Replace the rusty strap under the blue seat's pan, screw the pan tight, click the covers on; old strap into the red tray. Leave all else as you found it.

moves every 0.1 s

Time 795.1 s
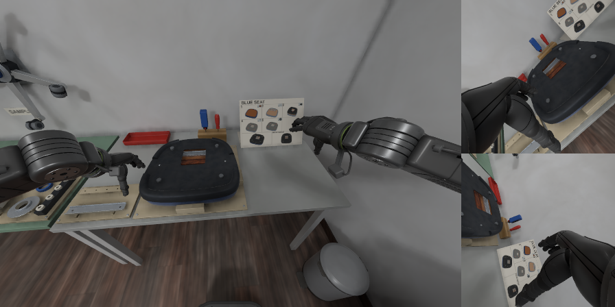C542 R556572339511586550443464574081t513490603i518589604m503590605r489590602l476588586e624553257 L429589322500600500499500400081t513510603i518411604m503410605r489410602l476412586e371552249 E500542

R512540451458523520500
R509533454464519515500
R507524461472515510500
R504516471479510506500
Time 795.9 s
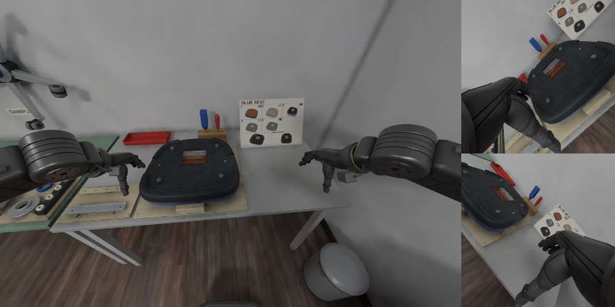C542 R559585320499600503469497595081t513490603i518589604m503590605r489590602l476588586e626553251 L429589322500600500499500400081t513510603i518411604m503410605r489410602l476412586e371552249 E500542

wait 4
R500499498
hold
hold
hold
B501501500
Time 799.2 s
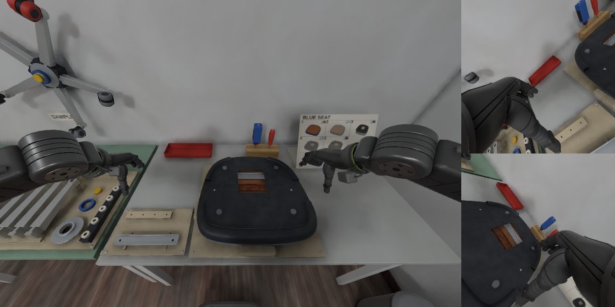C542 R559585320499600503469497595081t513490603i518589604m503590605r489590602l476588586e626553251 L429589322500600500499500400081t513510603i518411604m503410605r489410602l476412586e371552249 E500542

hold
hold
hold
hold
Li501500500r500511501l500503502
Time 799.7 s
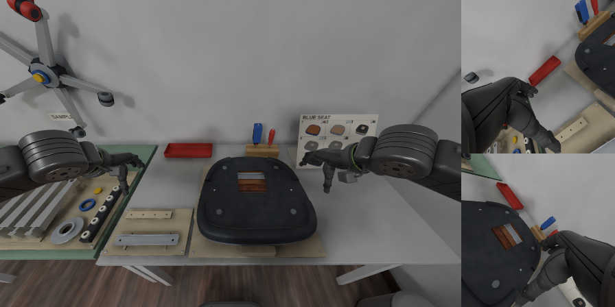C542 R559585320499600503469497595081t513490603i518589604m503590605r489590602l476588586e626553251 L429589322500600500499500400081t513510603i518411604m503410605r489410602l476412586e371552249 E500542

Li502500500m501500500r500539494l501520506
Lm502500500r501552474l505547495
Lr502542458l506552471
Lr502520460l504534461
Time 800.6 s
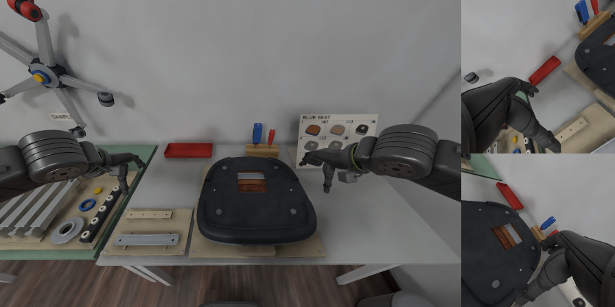C542 R559585320499600503469497595081t513490603i518589604m503590605r489590602l476588586e626553251 L429589322500600500499500400081t513511603i520411604m505410605r492466556l482468553e371552249 E500542

Ri502500500m501500500r500467495l501480506 Ll500500498
Rm502500500r501448474l505453495 Ll500500499
Rr502457457l506448471 Ll500500499
Rr502476462l504466461
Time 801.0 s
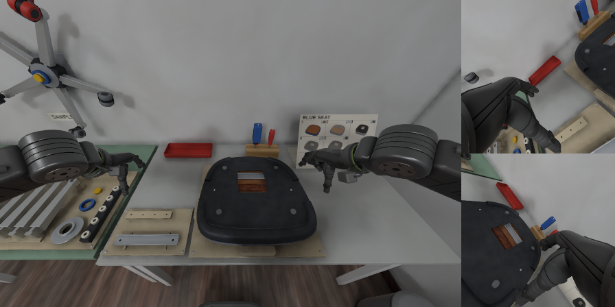C542 R559585320499600503469497595081t513490603i520589604m505590605r491539579l481542582e626553251 L429589322500600500499500400081t513511603i520411604m505410605r492466556l482468551e371552249 E500542

Rr501496479l501491470
Rr501499494l500500488
Rt500501500i500497501m500499500r500500496l500501495 Lt500499500i500503501m500501500
R500504499t500506501i500491501m500493500r500500497 L508504501500501500500t500494501i500509501m500507500
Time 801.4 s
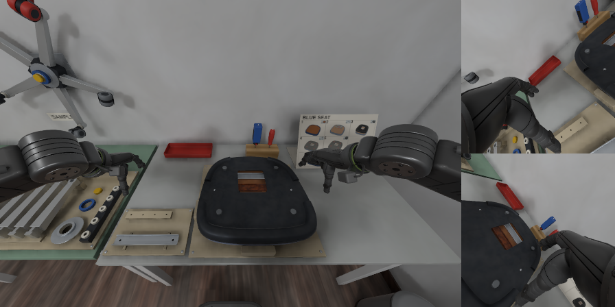C542 R559585320499600503469497595081t513490603i520589604m505590605r492534558l482532552e626553251 L429589322500600500499500400081t513510603i520411604m505411605r492466556l482467550e371552249 E500542

R500511499t500511501i500486501m500488500 L519511504500503500500t500489501i500514501m500512500
R500520499t500515501i500488500m500488500 L534520507501505500500t500485501i500512500m500512500
R501528499t500513500i500489500m500488500 L545528508501507500500t500487500i500511500m500512500
R501534499t500512500i500489500m500488500 L553532507501508500500t500488500i500511500m500512500
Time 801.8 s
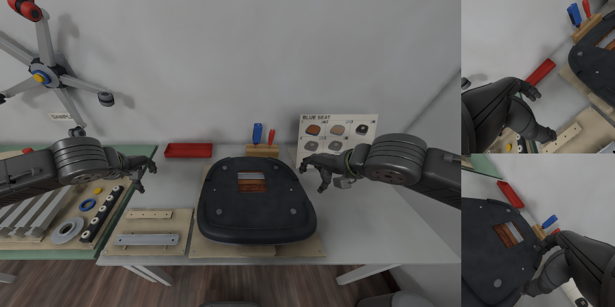C542 R559591320499600503469497595058t513504605i520573605m505576605r492534556l482533550e626555251 L438595324500600500495500400058t513496605i520427605m505424605r492466556l482467550e373551259 E500542

R500538499t500506500i500495500m500488500 L556533504501509499500t500494500i500505500m500512500
R500540499t500506500i500496500m500495500 L557534501502509499500t500494500i500504500m500505500e527507552
R500540499t500501500i500499500m500499500 L557534498502509499500t500499500i500501500m500501500e532510552
R500540498t500511499i500494499m500497499r500500499l501500499 L557534495502508499500t500489499i500506499m500503499r500500499l500500499e535512551
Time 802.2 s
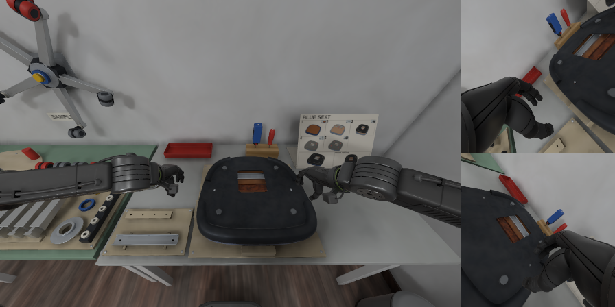C542 R559605320499600503469497595043t513512604i520567605m505567605r492534556l482533550e626558250 L457606325500600501484501401042t513488604i520433606m505433605r492466556l482467550e382553276 E500542

R500540498t500502500i500498500m500498500l501500500 L557534492501508499500t500498500i500502500m500502500r500501500l500499500
R500539499t500508499i500495499m500495499l500500499 L556534490501508499500t500492499i500505499m500505499r500500499l500500499
R500536499t500498500i500501500m500500501l500500501 L556533489501509499500t500502500i500499500m500500501r500500501l500500501
R499531499 L550530490501508499500
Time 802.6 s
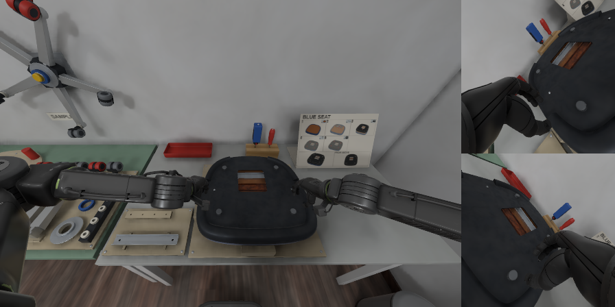C542 R559618320499600503469497595032t513518604i520562605m505563605r492534555l482533550e625561251 L477618322501600502475502403032t513482604i520438605m505437605r492466555l482467550e396559292 E500542

R499524499 L542525492501507499500
R499516498 L528517494
Ll500500499
hold
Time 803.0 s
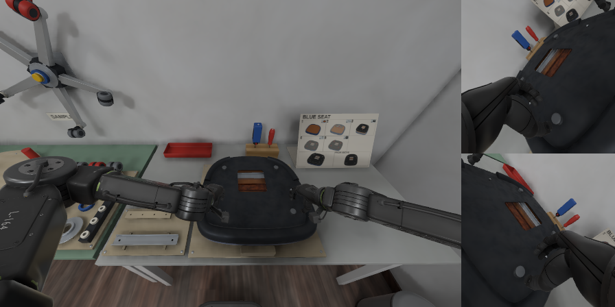C542 R558625320499600503469497595037t513515604i520564605m505565606r492534555l482533551e625563252 L488625320501600503469503405037t513485604i520436605m505436606r492466556l482467551e405565298 E500542

Rl500500499 L500500499
hold
hold
Rr500500501
hold
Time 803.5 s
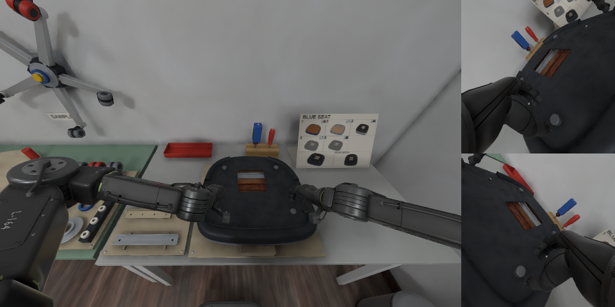C542 R558625320499600503469497595037t513515604i520564605m505565606r492534555l482533550e625563252 L489625320501600503469503405037t513485604i520436605m505436606r492466556l482467550e406566298 E500542

R499499500 L498499498
hold
hold
L499499499
Le502496501
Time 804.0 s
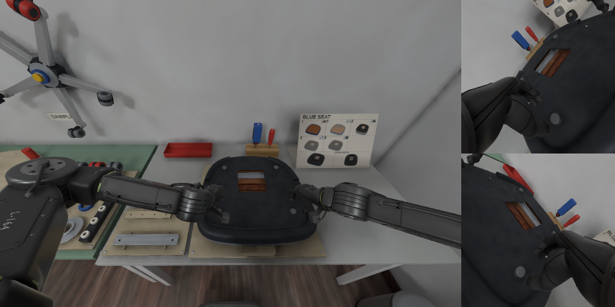C542 R558625320499600503469497595037t513515604i520564605m505565606r492534556l482533550e625563252 L488625320501600503469503405037t513485604i520436605m505436606r492466556l482467550e406566298 E500542

hold
hold
R499509499 L499509499
R499519499 L499518499501501501500
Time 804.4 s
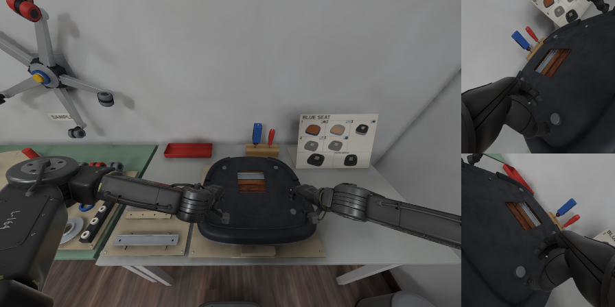C542 R558626320499600503469497595037t513515604i520564605m505565606r492534556l482533550e625564253 L488626320501600503469503405037t513485604i520436605m505436606r492466556l482467550e406566298 E500542

R499526499500501501500 L500526499
R499528499 L500527499
R499525498 L500524499
R499520498 L499520498
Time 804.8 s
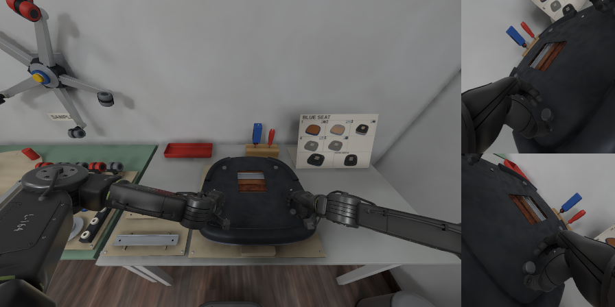C542 R558635320498600503470496595037t513515604i520564605m505565606r492534556l482533550e624567254 L488635320500600504468504405037t513485604i520436605m505436606r492466556l482467550e407571298 E500542

R499512498 L499512498
hold
R499503499
hold
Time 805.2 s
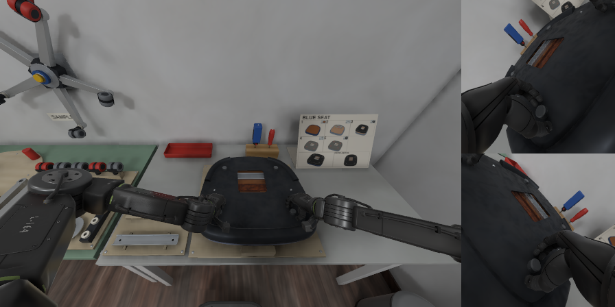C542 R558638320498600503470497595037t512515604i520564605m505565606r492534556l482533550e624568255 L488638320501600504468504405037t513485604i520436605m505436606r492466556l482467550e407573298 E500542

Rt501499501
hold
Lt500495500i500505500m500507499
Lt500489500i500510500m500512499
Rt502499501 Lt500489500i500511500m500513499
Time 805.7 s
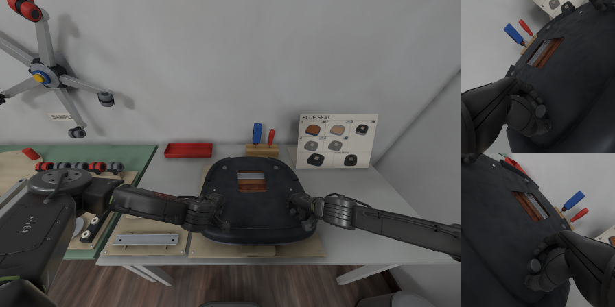C542 R558638320499600503470497595037t512515604i520564605m505565606r492534556l482533550e624568256 L488638320501600504468504405024t513479604i520442605m505444605r492466556l482467550e407573298 E500542

Lt500489500i500510500m500505500
Lt500497500i500504500m500499500
Lt500497499i500502499m500504499r500500499
Rt502499500 Lt502485494i499507497m500511496r500500498l501500499
Lt503474489i498513495m499516493r500500497l501500498
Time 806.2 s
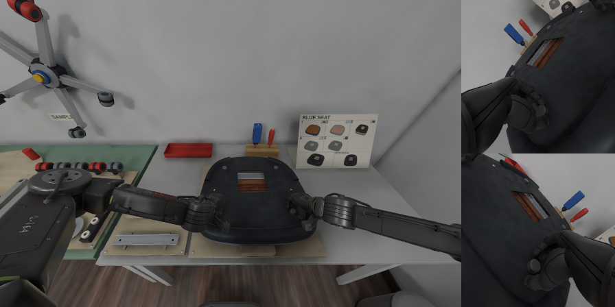C542 R558638320499600503470497595037t512514605i520564605m505565606r492534556l482533550e624568256 L488638320501600504468504405015t513474604i520447605m506446605r492466555l482467549e407573298 E500542

Lt502480492i498511497m499512495
Rt503499500 Lt502479492i498511497m499513495r500500497l501500498
L500499500i498511496l501500498
L500498500t502478491i498512496m500513494r500500498
Rt503499501 L499497500m500513494r500500498l500500498
L499495499t502477490r500500498l500500498e500493502
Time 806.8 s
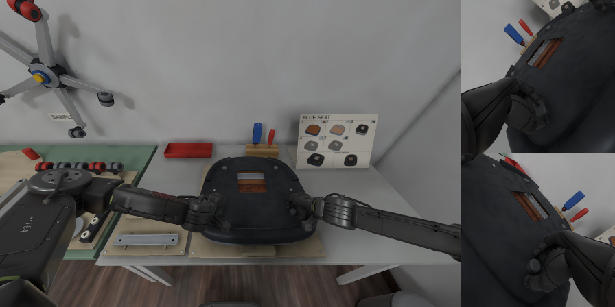C542 R558638320499600503470497595038t512514604i520564605m505565606r492534556l482533550e623568255 L488638320500600504468504405014t513474604i520448605m505447605r492467551l483467546e407573298 E500542

L499493499t502475489i498512495m499514493r500500498e500492502
L500492499t503474488i498513495m499515493r500500498l500499498e500493502
L500493499t503473488i498514495r500499498
L500493500
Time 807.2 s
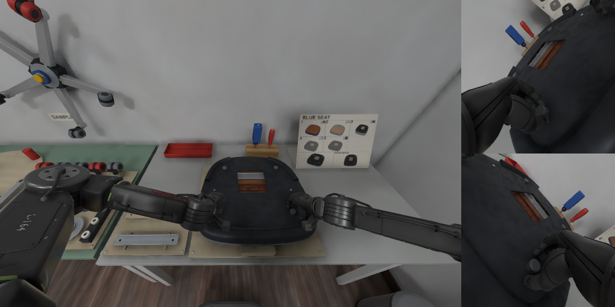C542 R558638320499600503470497595037t512515605i520564605m505565606r492534556l482533550e623568256 L488636320501600504468504405013t513473604i520448605m504448605r492467549l482467544e407571298 E500542

Lt502474488l500499499
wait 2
L499499499r499499499l500499500
Rt503498500
hold
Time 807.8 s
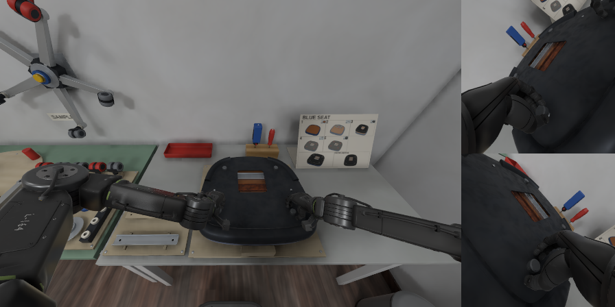C542 R558638320499600503470497595037t512514605i520564605m505565606r492534556l482533550e623568256 L488634320501600504468504405013t513473604i520448605m504448605r491465547l482465543e407570298 E500542

L502499500t501477490i498513495m501513494r500499499
R500502498 L512499500t500481493i498510496m501511495
R500500499 L523499500t499484495i498509497m501510496
L532500499t499486495i498507497m500508496r500499500e532502516
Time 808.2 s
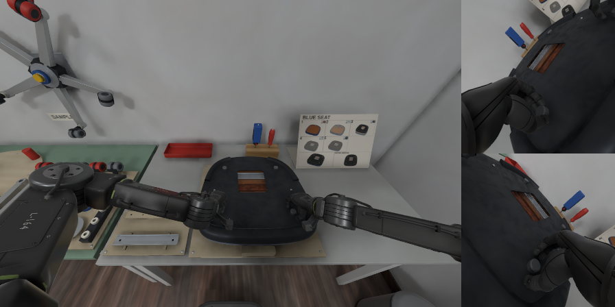C542 R558638320499600503470497595037t513514604i520564605m505565606r492534556l482533550e624568255 L492634321501600504468504405014t512475604i520448605m505448605r491464547l482465543e411571300 E500542

Rt503498501 L535502499t500487496i499506498m500508497e538497518
L526509499t501487496i499505498m500507497e531497514
Re500498502 L514514499t501488496e519502507
L504512499i499504499
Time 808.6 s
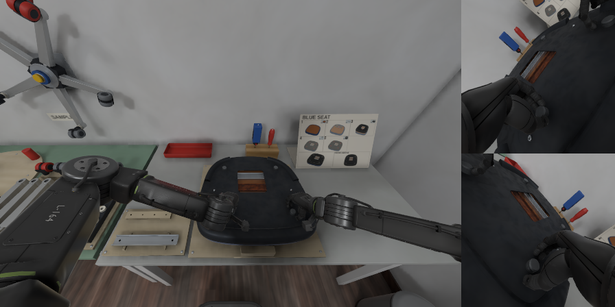C542 R558638320498600503470497595038t514514605i520564605m505565606r492534556l482533550e623568255 L501637320500600504468504405015t512475604i520448605m505447605r491464547l482465543e421571305 E500542

Rt501499500 L500507499t501488497m500507497
Lt501489497
Lm500506498
Rt500499500
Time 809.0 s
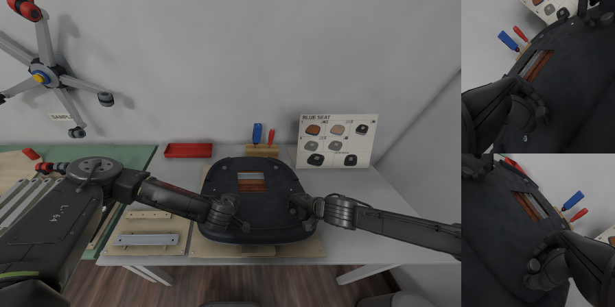C542 R558638320498600503470497595037t514514605i520564605m505565606r492534556l482533550e623567256 L502638321500600504468504405015t511475604i519448605m505447605r491464547l482465543e422572305 E500542

hold
Rt499505500i500495501m500493500
Rt499511500i500490501m500488500
Rt499512500i500488500m500487499 Lt502490497m500507497
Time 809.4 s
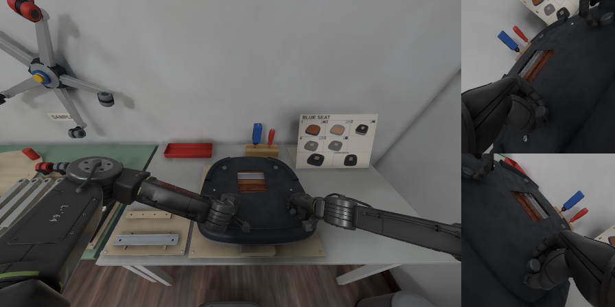C542 R558638320498600503470497595031t513516605i520560606m505559606r492534556l482533550e623567256 L502638321500600504468504405015t511475604i519448605m505447606r491464547l482465543e422572305 E500542

Rt499513499i500493499m500493499
Rt500506499i500494499m500499499 Lt503490498
Rt500501499i500499499m500499499
Rt501513496i499493498m500493497r500500499
Rt503525491i498488496m499487495r500500497l500500498
Rt504533485i497483494m499483492l501500498
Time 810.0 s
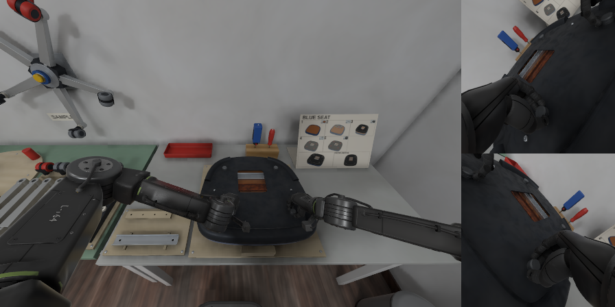C542 R558638320498600503470497595015t513525604i520553605m505552605r492534555l482533549e623567256 L502638321500600504468504405015t512475604i519448605m505447605r491464547l482465543e422571305 E500542

hold
Rr500500498l501501498
Ri498483493r500500498
R500499499r500500498l500500498
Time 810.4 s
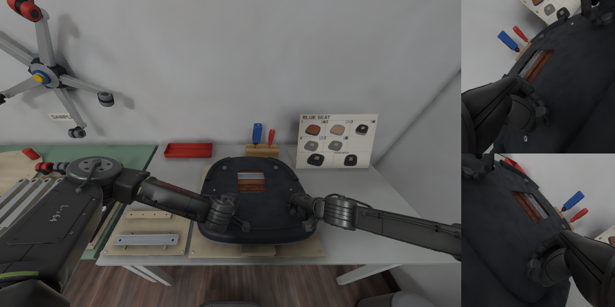C542 R558638320498600503470496595014t513526604i519552605m504552605r492534552l483534546e624567256 L502638321500600504468504405015t512475604i519448605m505447605r491464547l482465543e422571305 E500542

hold
R500497500r500500498l500500498
R500495500
R500493500
R499492499t502531485r500501498l500501498 Lt504489497
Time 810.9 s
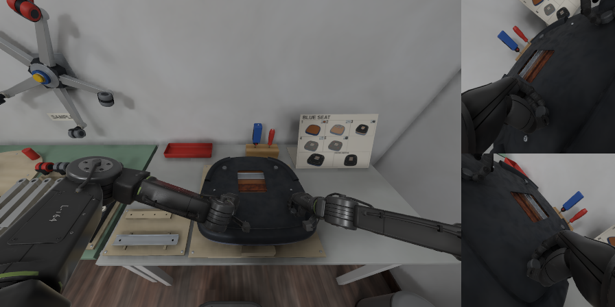C542 R558637320498600503470496595014t513526604i519552605m504552605r492534550l482534544e624567255 L502638321500600504468504405015t512475604i519448605m505447605r491464547l482465543e422571305 E500542

R499492499
R499493499
R500495499
R500497499t503530485m500484492r499501499l500501500
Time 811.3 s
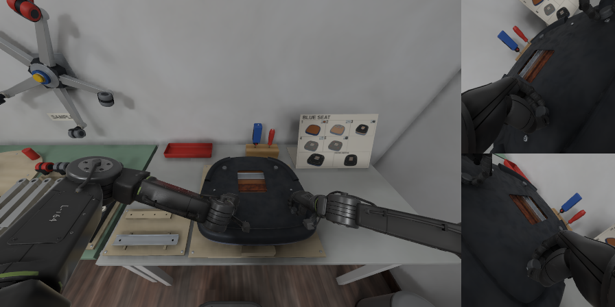C542 R558634320498600503470496595014t513526604i519552605m504552605r492535548l482535543e624566255 L502638321500600504468504405015t512475604i519448605m505447605r491464547l482465543e422571305 E500542

hold
hold
hold
R488499499t502525489i499486495m499487494r500501499 L500500499
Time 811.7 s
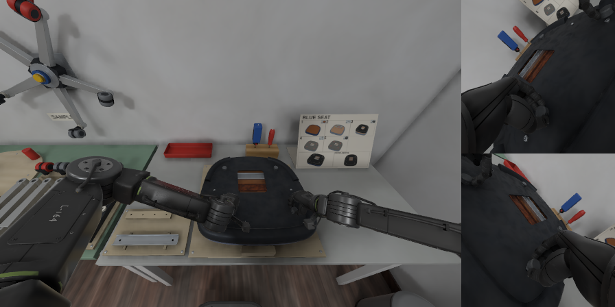C542 R558634320498600503470496595014t513526604i519552605m506552605r491535547l482535543e624566254 L501638321500600504468504405015t512475604i519448605m505447605r491464547l482465543e422571305 E500542

R477499499t501521492i499488496m499489495 L500499499
R467499499t501518494i499490497m499490496
R465500500t501516494i498492497m500491496 L499499499
R472506499t501515495
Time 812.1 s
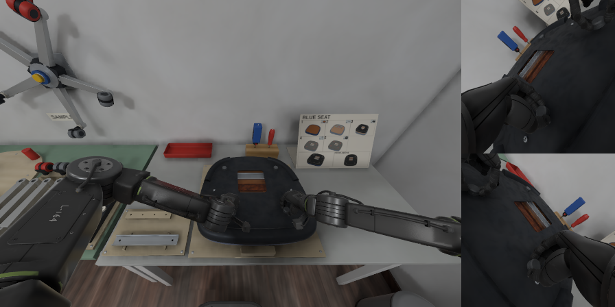C542 R551634320498600503470496595014t512525604i521552605m505552605r491536547l482536543e621570261 L502638320500600504468504405015t515475604i519447605m505448605r491464547l482465543e421571305 E500542

R482512499t501514496i498493498m500492497
R492511498t501513496i498494498m500493497 Lt499489497m500505498
hold
Rt501513496
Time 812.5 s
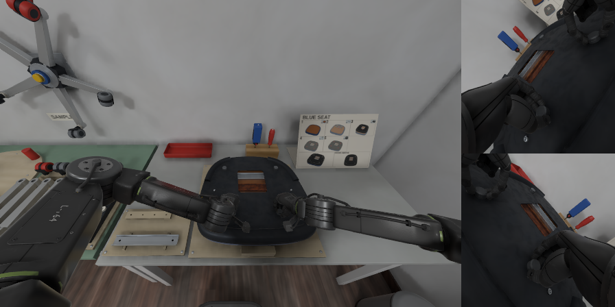C542 R545637320498600503470496595015t512525604i520552605m505552605r491536547l482536543e619573264 L502638320500600504468504405015t515476604i519447605m505448605r491464547l482465543e422571304 E500542

R499500499i499494498
Rt501512497
Rm500494498
Rt501506499i500497499m500497499 Lt500494498i500502499m500503499
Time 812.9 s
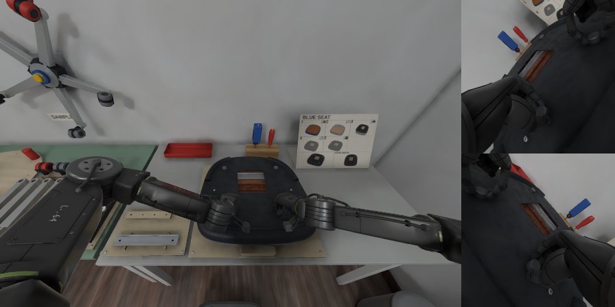C542 R545638320498600503470496595015t512524604i520552605m506552605r491536547l482536543e619573265 L502638320500600504468504405015t514475604i519447605m506448605r491464547l482465543e422571304 E500542

R499499499t500501500i500501500m499500500 Lt501500500i500501500m500501500
Rt500499500m500501500 L499499499t500501500i500499500m500499500
Ri499502500m500502500 Lt500501500i500498500m500498500
Rt500498500i500502500m500502500 Lt500502500i500497500m500497500
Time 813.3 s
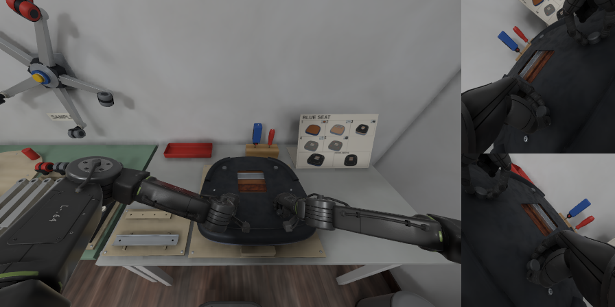C542 R545637320498600503470496595019t512522605i520553605m505554605r491536547l482536543e619573265 L501638320500600504468504405019t515477604i520446605m506446605r491464547l482465543e421571305 E500542

Rt500498500i500503500m500503500 Lt500503500i500497500m500497500
Rt500492500i500509500m500509500r500499503l500498502 Lt499508500i500492500m500491500r500502502l500502502
Ri500509500m500509500l500499502 Li500492500m500491500r500501503l500501502
Rt501494500r500498506l501498505 Lt499505500r500502506l500502505
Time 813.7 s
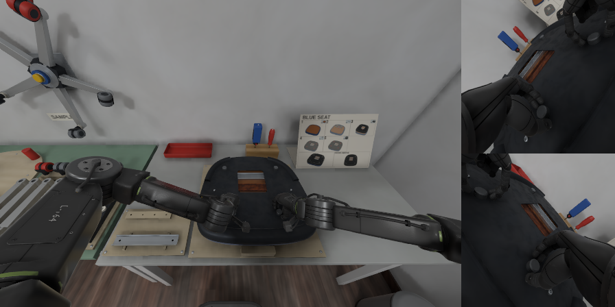C542 R545637320498600503470496595032t512517605i520561605m505561605r491535549l481534544e619573265 L501638320500600504468504405032t514483604i520439605m506439605r492465549l482466544e421571305 E500542

Rr500500504l500499502 Lt499502500r500500504l500500503
Rr500500503l500500501 Li500499500r500500502l500500502
Rr500500502l500499502 Lr500500502l500500501
Ll500500501
hold
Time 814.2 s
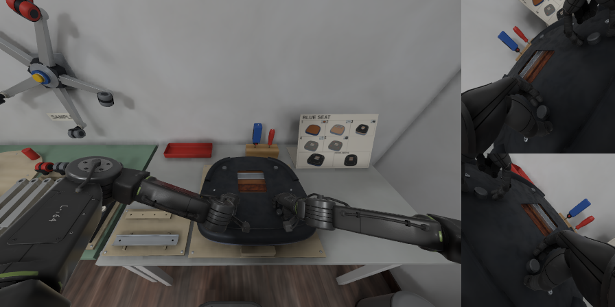C542 R545637320498600503470496595037t513514605i520564605m505564606r491534554l482532548e619573265 L501638320500600504468504405037t513486604i520436605m506436605r492466554l481466548e421571305 E500542

Rr500500501l501500501 Lr500500502l501500501
R499499499l501500501 L500499499
R499493499 L500493499e501492502
R499483499r500499501 L499483499l500500501e502481504
R501475508 L498476507e499471505
